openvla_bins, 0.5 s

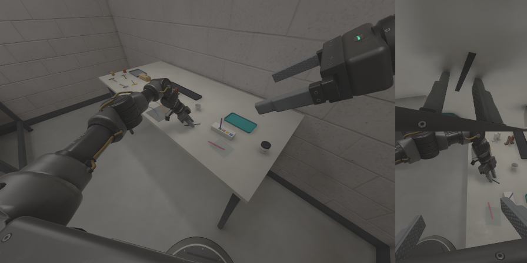R 143 -80 249, -61 13 78, 54 -65 53, 110. L -35 -52 807, 52 55 65, -16 -69 71, 34. Camera 539, 0 -72 -69

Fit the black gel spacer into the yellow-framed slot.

128 128 128 128 128 128 255 128 128 128 128 128 128 0
